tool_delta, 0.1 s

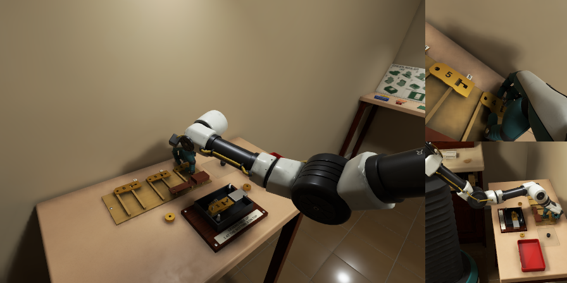R -59 438 610, 0 100 -1, -63 1 78, 20, tips 17 22 107, 17 71 108, 6 44 74, -10 40 66, -22 39 60. Base. Camera 1313, 4 47 88, 100 -9 0

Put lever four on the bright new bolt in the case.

R500500500500500500493t500505499i500495500m500500499r500500500l500500500 B500500500
